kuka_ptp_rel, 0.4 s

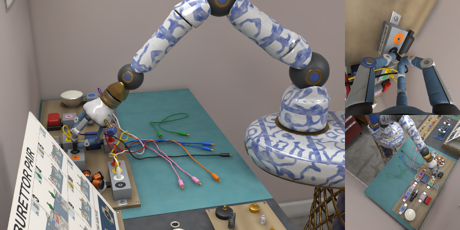R joints -1 47 8 91 17 0 -23, 739 93 906, 67 15 -73, 72 12 68, 9, tips 0 -25 147, 7 -1 140, -5 0 139. Torso joints 538. Base. Camera 407 1186 1476, 4 -91 -41, -100 -4 1

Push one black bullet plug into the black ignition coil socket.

PTP_REL {A1 0.55, A2 0.99, A3 0.77, A4 0.46, A5 -0.35, A6 -1.40, A7 -0.19}
GRIP(18.0)
SET_thumb({thumb_x 0.0, thumb_y 1.0, thumb_z -0.4})
SET_index({index_x -0.7, index_y 1.2, index_z 0.1})
